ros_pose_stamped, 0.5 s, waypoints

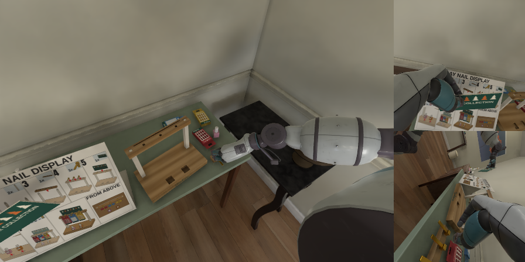R 501 -284 857, 64 16 -76, -12 99 11, 9, tips 21 37 154, 23 78 155, 9 54 93. L 406 393 1060, 23 -70 -68, -95 -31 1, 0, tips 22 -51 153, 25 -69 154, 9 -56 79. Base. Camera 140 -30 1511, 60 -25 -76, -38 -92 0
right_pose: {position: {x: 0.5006, y: -0.2841, z: 0.8566}, orientation: {x: -0.040, y: 0.936, z: 0.071, w: 0.342}}
right_gripper: {position: 0.0086}
right_thumb: {thumb_x: 0.0212, thumb_y: 0.0371, thumb_z: 0.1535}
right_index: {index_x: 0.0233, index_y: 0.0784, index_z: 0.1548}
right_middle: {middle_x: 0.0086, middle_y: 0.0540, middle_z: 0.0932}
left_pose: {position: {x: 0.4057, y: 0.3931, z: 1.0597}, orientation: {x: 0.744, y: -0.535, z: 0.322, w: 0.238}}
left_gripper: {position: 0.0000}
left_thumb: {thumb_x: 0.0217, thumb_y: -0.0508, thumb_z: 0.1527}
left_index: {index_x: 0.0251, index_y: -0.0688, index_z: 0.1545}
left_middle: {middle_x: 0.0086, middle_y: -0.0563, middle_z: 0.0785}
base: {forward: 0.0000, left: 0.0000, turn_left: 0.000}

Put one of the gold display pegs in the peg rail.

right_pose: {position: {x: 0.5116, y: -0.2836, z: 0.8196}, orientation: {x: -0.044, y: 0.937, z: 0.073, w: 0.338}}
right_gripper: {position: 0.0088}
right_thumb: {thumb_x: 0.0210, thumb_y: 0.0373, thumb_z: 0.1534}
right_index: {index_x: 0.0230, index_y: 0.0786, index_z: 0.1548}
right_middle: {middle_x: 0.0084, middle_y: 0.0540, middle_z: 0.0929}
left_pose: {position: {x: 0.4056, y: 0.3930, z: 1.0596}, orientation: {x: 0.743, y: -0.536, z: 0.322, w: 0.238}}
left_thumb: {thumb_x: 0.0227, thumb_y: -0.0606, thumb_z: 0.1492}
left_index: {index_x: 0.0258, index_y: -0.0600, index_z: 0.1512}
left_middle: {middle_x: 0.0086, middle_y: -0.0558, middle_z: 0.0789}
